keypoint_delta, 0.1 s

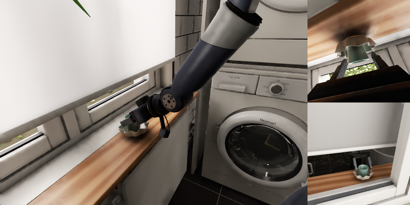R -92 310 513, -65 57 50, -61 0 -79, 73. Camera 372, -2 44 90, 100 5 0

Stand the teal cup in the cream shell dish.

R503496498523500529478500471
